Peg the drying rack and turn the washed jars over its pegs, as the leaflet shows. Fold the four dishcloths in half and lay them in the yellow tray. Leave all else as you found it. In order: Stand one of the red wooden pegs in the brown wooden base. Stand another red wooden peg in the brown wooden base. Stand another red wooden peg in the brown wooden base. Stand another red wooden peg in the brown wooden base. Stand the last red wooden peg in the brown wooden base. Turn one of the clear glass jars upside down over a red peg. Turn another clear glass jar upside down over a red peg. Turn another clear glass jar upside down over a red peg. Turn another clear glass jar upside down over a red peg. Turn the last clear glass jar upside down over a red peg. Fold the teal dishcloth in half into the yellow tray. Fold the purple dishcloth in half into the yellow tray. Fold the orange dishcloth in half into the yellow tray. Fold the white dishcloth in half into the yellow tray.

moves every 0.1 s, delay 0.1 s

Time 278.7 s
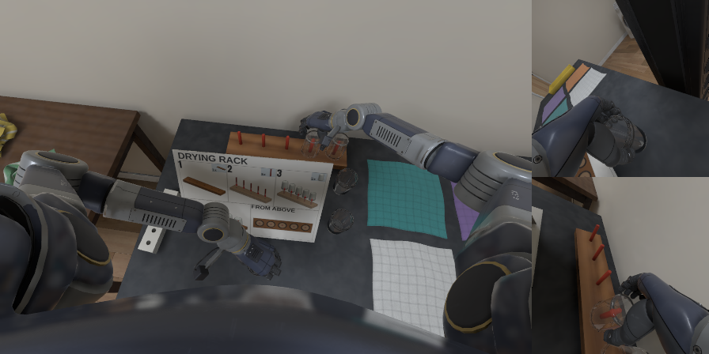C564 R538672369500600500432500573074t515502624i521591626m504591626r488592621l472593608e595592290 L493680267500600500414500550055t516490625i521421625m504418625r487424622l472410609e403597294 E506564

Lt501479497i500512498m501508499
Lr501504499
hold
Lt500479497
hold
R499496499t500498500i500502500m500502500r500502500l500502499e500496503 L500495498
R500490499e503492503 L500486498
R500483499e506490502 L499476498
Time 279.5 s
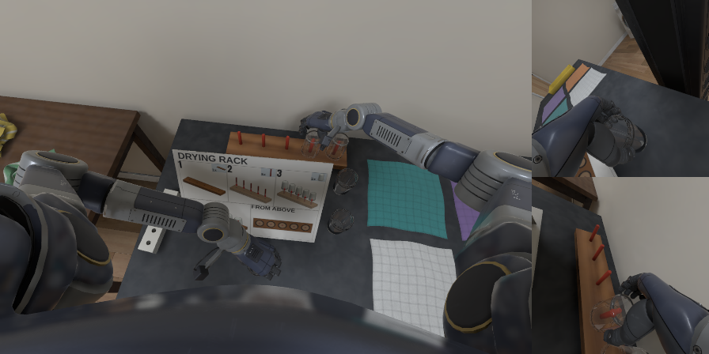C564 R538672369500600500432500573075t515502624i521592626m504592626r488592621l472593608e596591291 L493679266500600500414500550054t516489624i521422625m504419625r488424621l472410609e403597294 E506564

R500476498e508487502 L499466497
R500470498e509484502 L500458496
R500466499e509482502 L500453495
R500464499e508481502 L499451497
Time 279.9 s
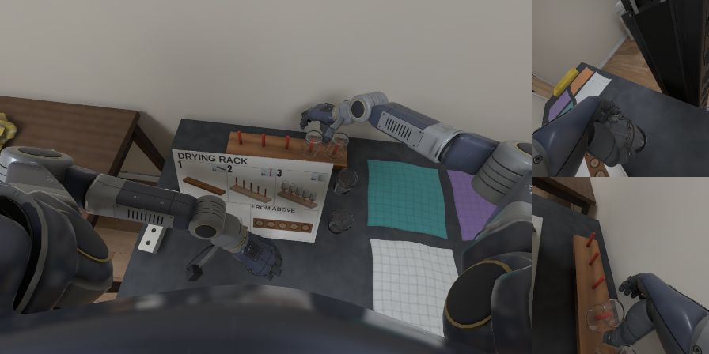C564 R538662369500600500432500573078t515500624i521593626m504593626r488594621l473592608e600585291 L493665266501600500414500550054t516489624i521422625m504419625r488424621l472410609e399593294 E506564

R499464499e508481501 L497450500
R500464498e507481502 L496456503498498500500
R501464497e508481500 L495468506494493500500
R501466496500501502500e508485497 L495477508491489501500
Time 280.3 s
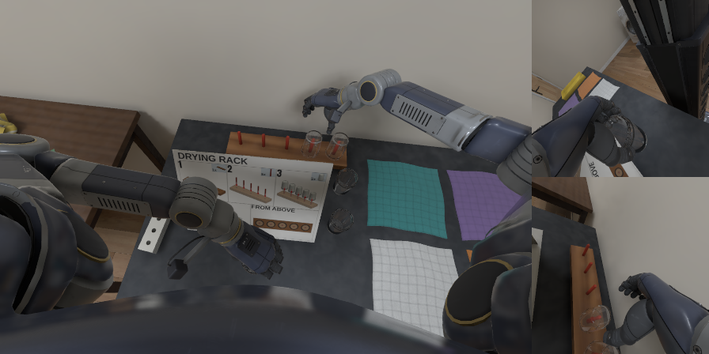C564 R538646369501600500432500573078t515500624i521593626m504593626r488594621l473592608e604576291 L492644266501600499413501549054t516489624i521422625m504419625r488424621l472410609e395585295 E506564

R501471495499503506500e509494492 L495481509490487501500
R503476494499504509500e510499489 L494482510490486500500
R503479494500505510500e510503487 L493483511490486500500
R503479494500505511500e510504486 L493483512490487500500
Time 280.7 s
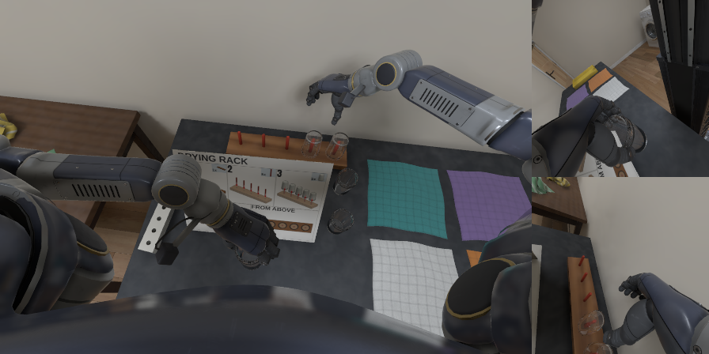C564 R539633367493600499435496576078t515500624i521593626m504593626r488594621l473592608e609572288 L490635270502599484405507531054t516489624i521422625m504419625r488424621l472410609e388579290 E506564

R503480493499505511500 L493484513490487501500
R504480493499505511500 L493484513490487501500
R504480493499505511500 L492483513490486500500
R503481492499505511500 L492483513490486500500
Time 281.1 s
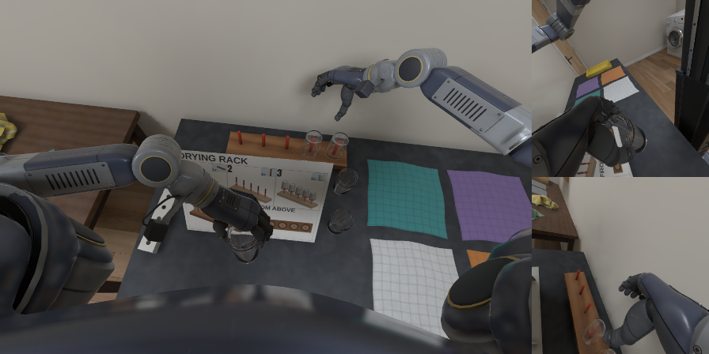C564 R540624365476597500443486581078t515500624i521593626m504593626r488594621l473592608e613573281 L486627275506595470401509510054t516489624i521422625m504419625r488424621l472410609e382575282 E506564

R503482490499505511500 L492484513490487501500
R503483490499506510500e507504484 L493484513490487501500
R502484490499506511500e506504485 L494484514490486500500
R502486490499505511500 L494486514490486500500
